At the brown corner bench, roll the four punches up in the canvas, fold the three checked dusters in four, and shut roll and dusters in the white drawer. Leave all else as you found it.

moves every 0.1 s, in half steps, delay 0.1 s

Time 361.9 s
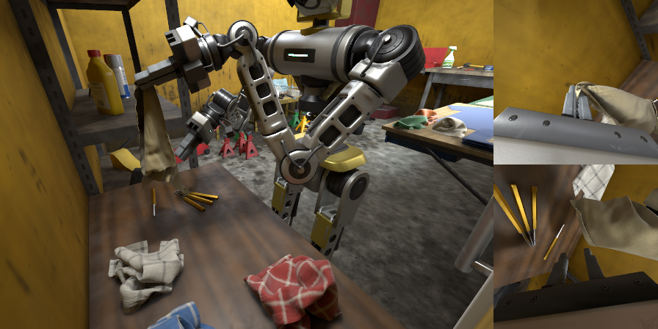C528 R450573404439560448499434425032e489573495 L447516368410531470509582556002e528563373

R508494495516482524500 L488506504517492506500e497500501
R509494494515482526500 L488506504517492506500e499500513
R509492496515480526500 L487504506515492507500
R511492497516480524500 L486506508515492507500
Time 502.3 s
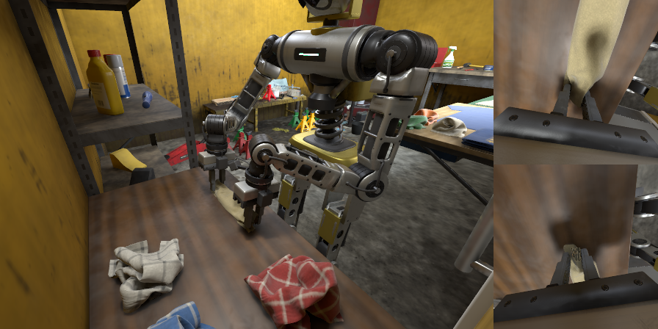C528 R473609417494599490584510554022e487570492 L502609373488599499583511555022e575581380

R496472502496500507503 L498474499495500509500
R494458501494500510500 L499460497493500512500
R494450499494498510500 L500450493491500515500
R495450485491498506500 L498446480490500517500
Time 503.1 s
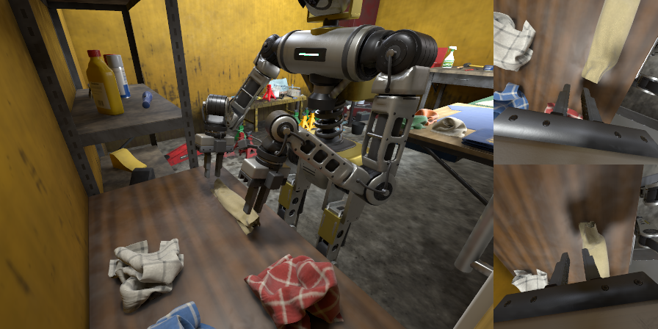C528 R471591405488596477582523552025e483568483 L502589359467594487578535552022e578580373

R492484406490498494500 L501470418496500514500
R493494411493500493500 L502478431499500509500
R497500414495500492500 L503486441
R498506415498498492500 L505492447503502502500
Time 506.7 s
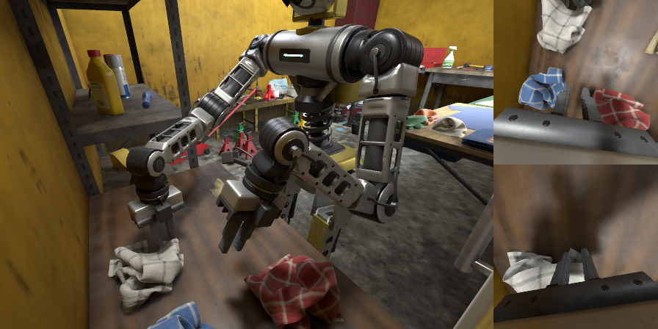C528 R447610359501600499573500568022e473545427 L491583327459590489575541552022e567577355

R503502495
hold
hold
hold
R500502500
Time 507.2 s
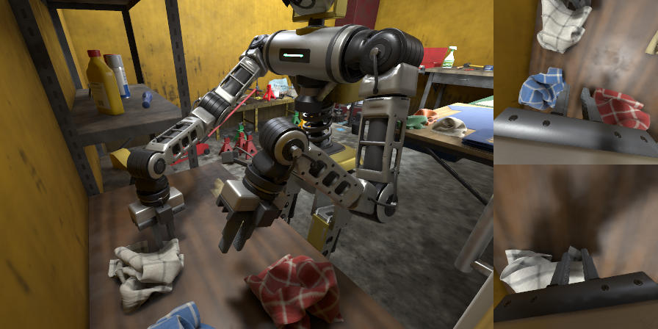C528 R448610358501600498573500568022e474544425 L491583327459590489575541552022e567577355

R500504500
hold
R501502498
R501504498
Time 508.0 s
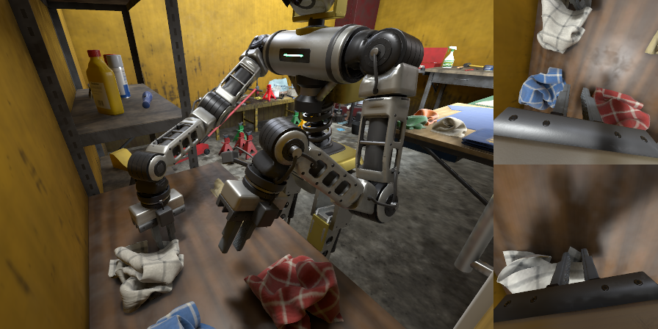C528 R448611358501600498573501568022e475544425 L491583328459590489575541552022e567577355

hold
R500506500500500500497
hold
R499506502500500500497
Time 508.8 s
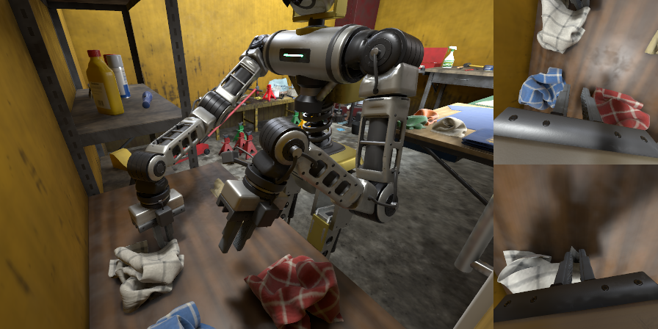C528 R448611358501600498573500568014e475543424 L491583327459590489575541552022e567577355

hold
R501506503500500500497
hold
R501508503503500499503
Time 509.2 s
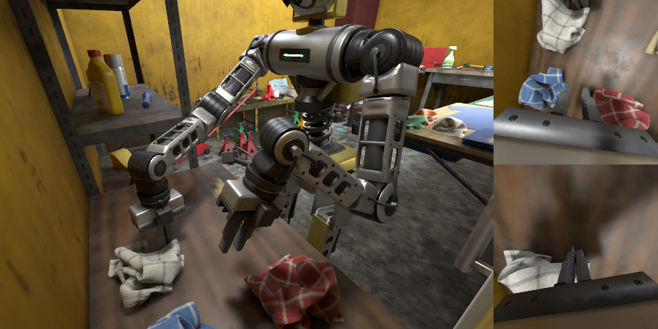C528 R448611358501600498573501569006e475544425 L491583328459590489575541552022e567577355

hold
R501508503500502500497
hold
R501506503501500498500
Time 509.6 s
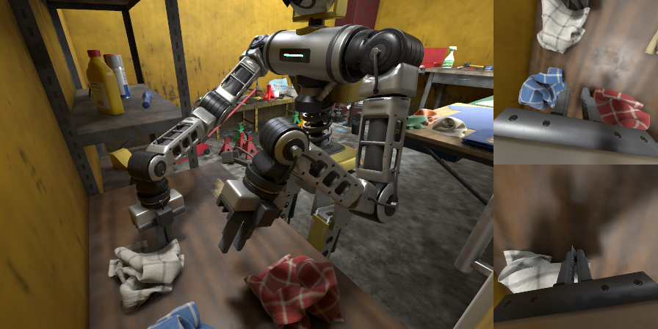C528 R448611358500600498573501568000e475544425 L491583328459590489575541552022e567577355

R501506503501500498507
hold
R501508503500500500495
hold
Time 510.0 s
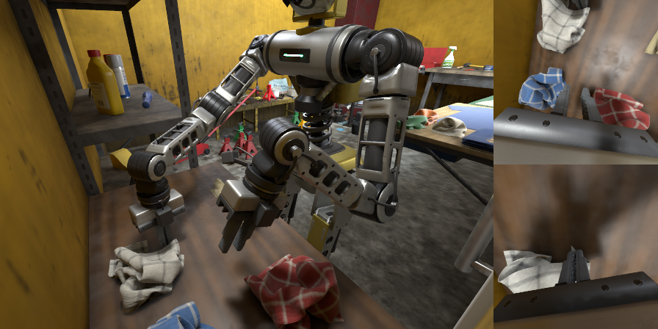C528 R448611358501600498573501568004e475544425 L491583328459590489575541552022e567577355

R501506503
hold
hold
R501508503
hold
hold
R501506503
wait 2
R500502504
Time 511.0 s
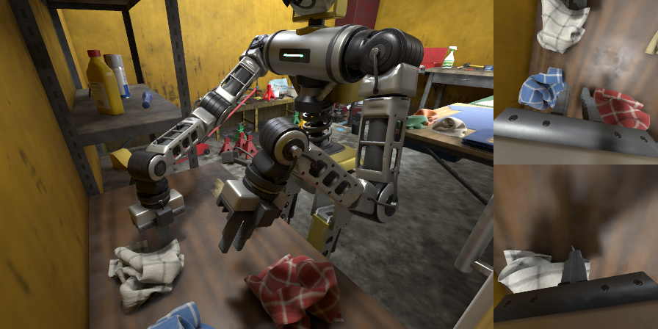C528 R448611358501600498573501568000e475544425 L491583328459590489575541552022e567577355

R499498506497500501500
R500492507494500501500
R501484510493500503500
R501478510493500503500
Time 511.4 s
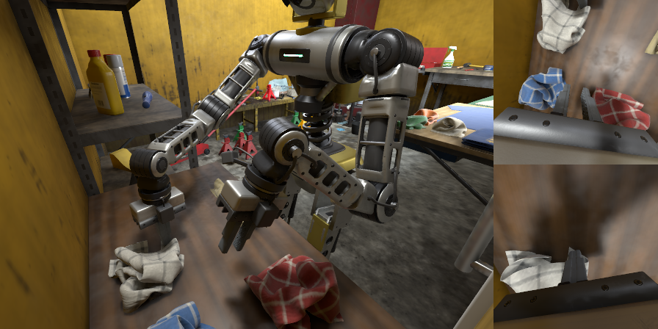C528 R448610359500600495573504568000e473547428 L491583327459590489575541552022e567577355

R503478511493500503500
R504476512491502504500
R506474513487504506500
R508470514486504508500
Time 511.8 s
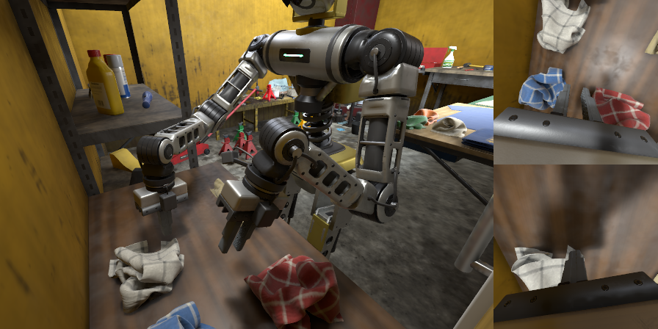C528 R449604362495599487574512566000e470554439 L491583327459590489575541552022e567577355

R509468515487504506500
R511474513490502505500
R508482510492502505500
R504490505
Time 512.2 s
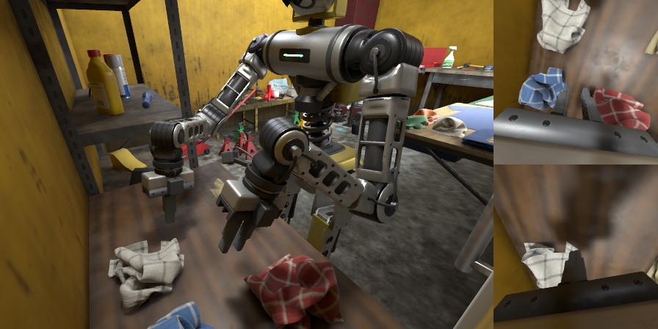C528 R450598365491597479574521564000e469558445 L491583327459590489575541552022e567577355

R502496501498500499500
hold
hold
R498502499503506499510
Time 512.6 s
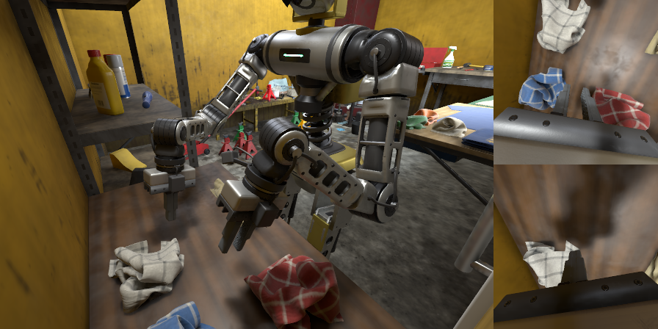C528 R451597365491597478575522563000e469558447 L491583327459590489575541552022e567577355

R496504495504514498509
R493506493506522494500
R493508493507528493504
R494510491507530493500
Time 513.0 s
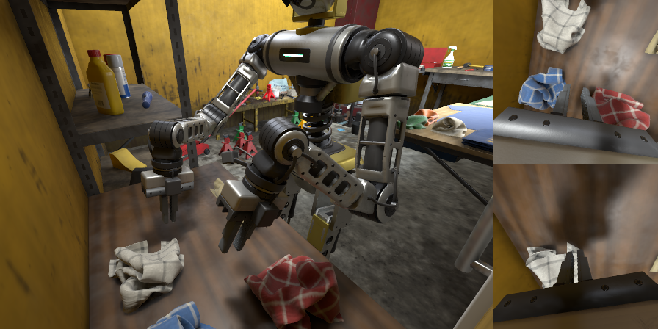C528 R449598364491598483583517554008e470557444 L491583327459590489575541552022e567577355

R494510491507530493508
R494512491507532493500
R494514494507532493505
R497512493507530493500
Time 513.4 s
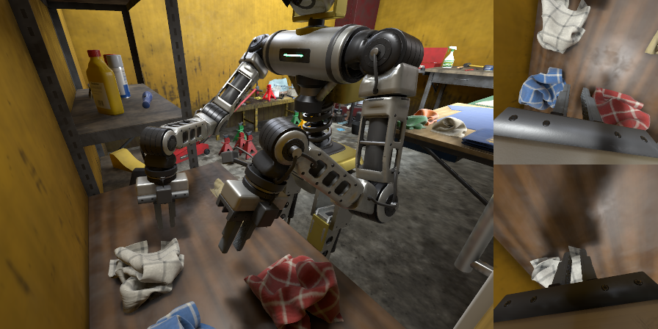C528 R448602362494599491595508531022e472554436 L491583327459590489575541552022e567577355

R499512494507530493504
R500514496507530493500
R499516494507530493500
R499516494505524496500
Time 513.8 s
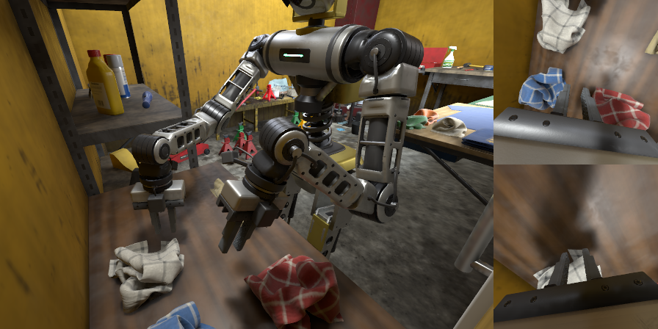C528 R448604361498600496599502511026e474551432 L491583327459590489575541552022e567577355

R500516496503516499500
R500518496503514499500
R500518496503512499500
R502516497503510499500
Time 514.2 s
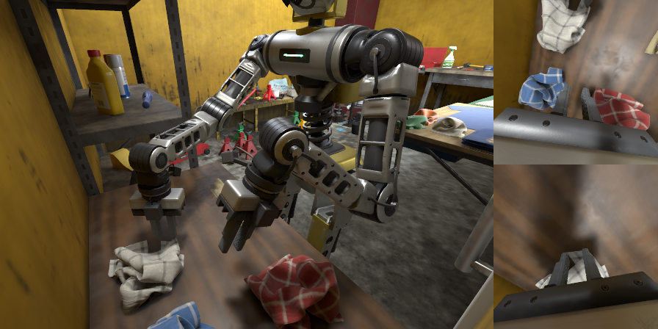C528 R448608360500600500600500497026e476548427 L491583327459590489575541552022e567577355

R501512498500508500500
R501506498500504500500
hold
hold
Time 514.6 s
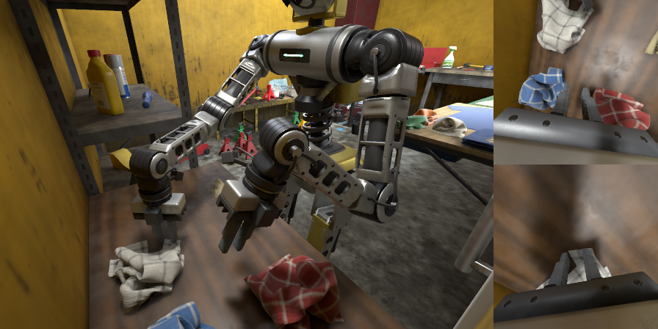C528 R448610360500600500600500493026e477547426 L491583327459590489575541552022e567577355

hold
R500490500
R500484500
R508488502
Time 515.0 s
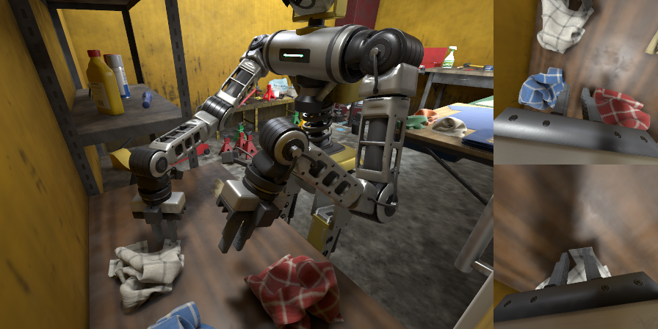C528 R448609360500600500600500493026e477547426 L491583327459590489575541552022e567577355

R516496505
R513504506
R505508503
R502512501
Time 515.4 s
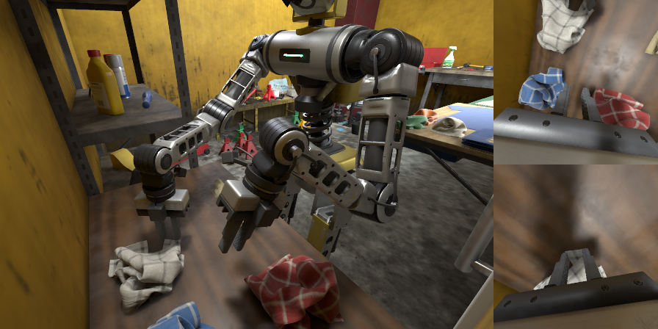C528 R450608361500600500600500493026e477549428 L491583327459590489575541552022e567577355

R500512500
R500508500
hold
hold
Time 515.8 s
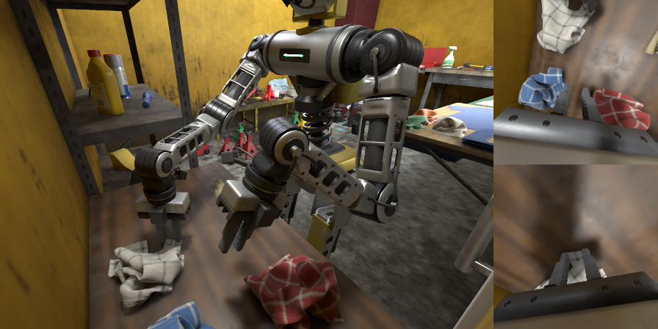C528 R451610361500600500600500493026e477550427 L491583327459590489575541552022e567577355

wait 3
R500502500
R500504500
R500504500
hold
R500504500
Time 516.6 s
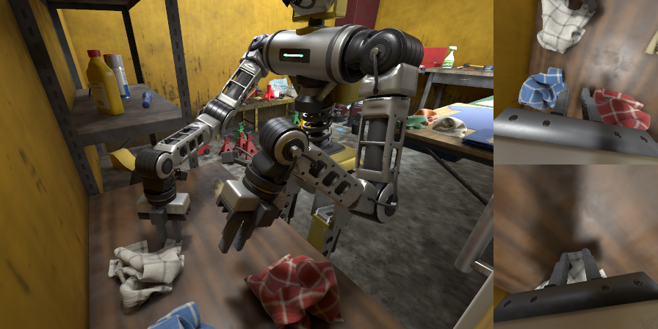C528 R450611361500600500600500493026e477550427 L491583327459590489575541552022e567577355

hold
R500504500
R503504499500500500497
hold
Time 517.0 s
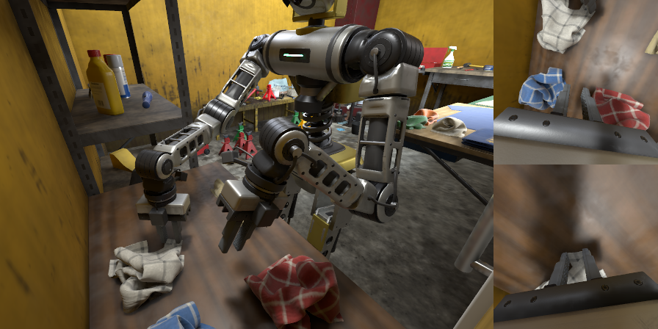C528 R451611361500600500600500493026e477550427 L491583328459590489575541552022e567577355

R504506500500500500496
hold
R504504500500500500496
R504506500
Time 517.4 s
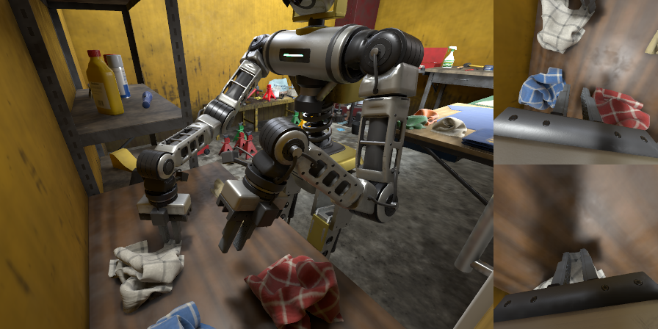C528 R451611360500600500600500493015e478550427 L491583328459590489575541552022e567577355

R504506500500500500497
R506506501
R506504501500500500497
hold
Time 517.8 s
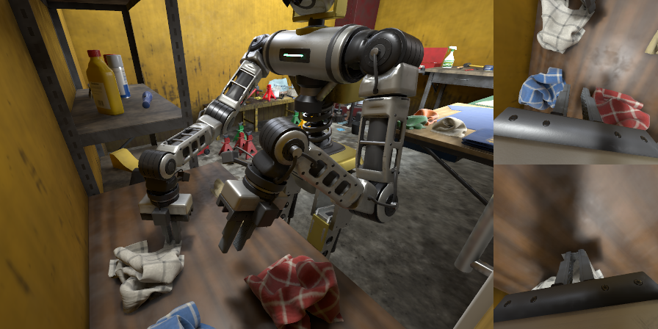C528 R452611360500600499600500493008e478551428 L491583328459590489575541552022e567577355

R503506502503500499497
hold
R503506502
R506506501500500500500
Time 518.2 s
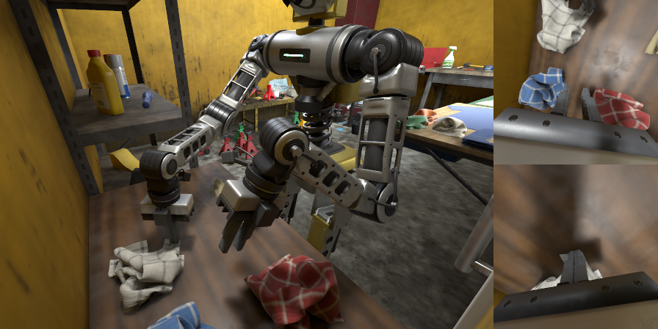C528 R453611360500600500600500493000e478551428 L491583328459590489575541552022e567577355

hold
R503504502
hold
R502506501
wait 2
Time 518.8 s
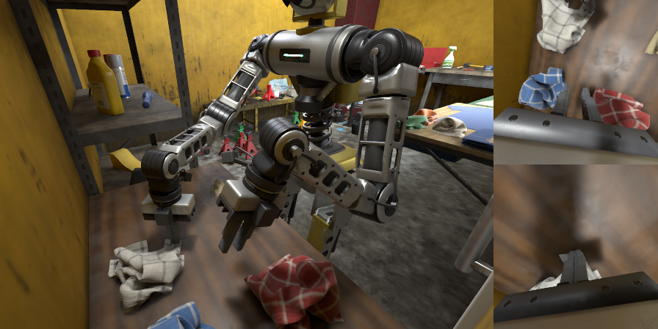C528 R453611360499600499600501493000e478551428 L491583328459590489575541552022e567577355

R501500503501504498506
R501492503501508498509
R498486503501512498500
R493480503501518498503
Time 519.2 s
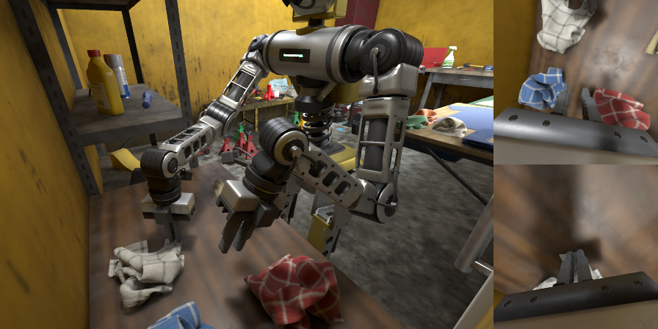C528 R453610361500600500599500488008e478552428 L491583327459590489575541552022e567577355

R491484504500526500500
R489490503502532501503
R487494506502534501500
R484492507500534500503
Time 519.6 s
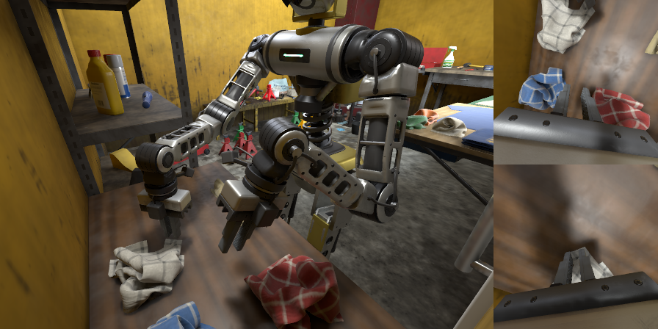C528 R451607361500600501595500469014e478551428 L491583327459590489575541552022e567577355

R483494508500534500500
R481496507500534500500
R483498508500534500500
R486498508500534500505
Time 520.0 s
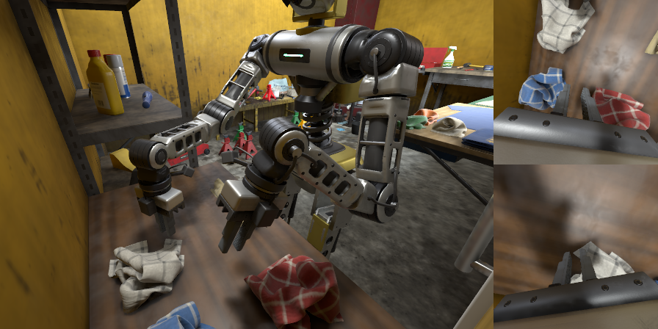C528 R448606363501600500584500445017e477551429 L491583327459590489575541552022e567577355

R489498507500534500500
R491498506500534500500
R494500506500534500500
R498502503500534500500
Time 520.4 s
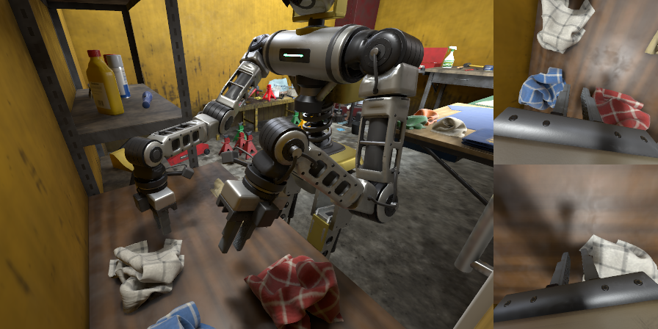C528 R445605365501600500567500425022e477551429 L491583327459590489575541552022e567577355

R498502503502532501500
R498502503502532501503
R498504503500534500500
R499504502500534500500
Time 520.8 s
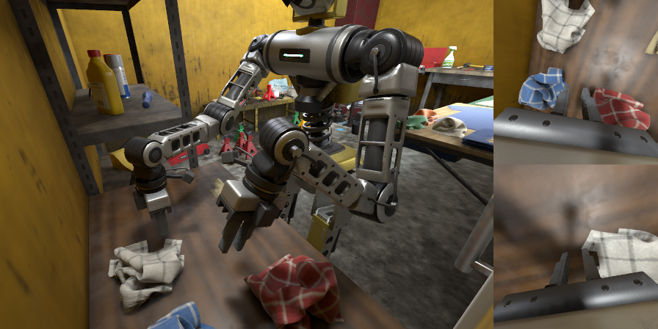C528 R445606365501600501542500409025e478552429 L491583327459590489575541552022e567577355

R499506502500534500500
R499506502500532500500
R500506500500526500500
R500504500500520500500
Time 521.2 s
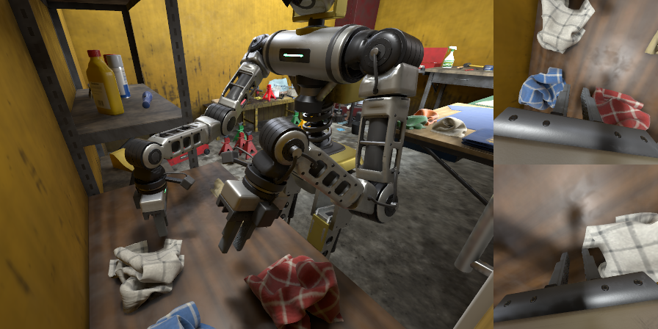C528 R444607366501600501520500402025e479552429 L491583327459590489575541552022e567577355

hold
hold
hold
R503502499
R504506498499500502500
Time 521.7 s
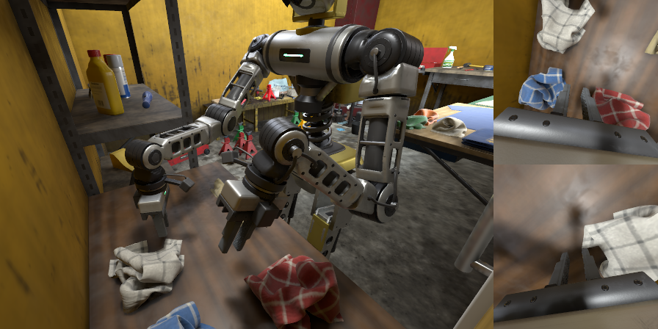C528 R445608366501600501516500401025e479553429 L491583327459590489575541552022e567577355

R507510497
R507512497
R506512494
R505508491
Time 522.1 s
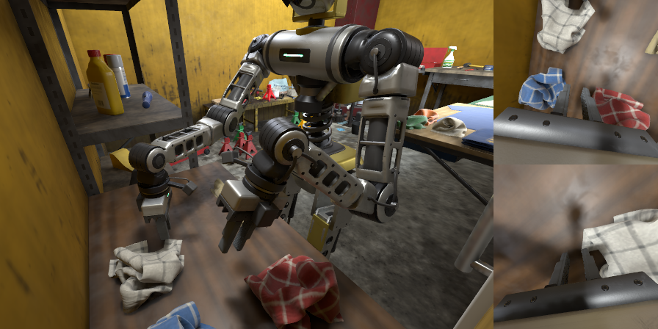C528 R446610365500600500516500401025e480553428 L491583327459590489575541552022e567577355

R503504488
R502502485
R503500483
R503498483
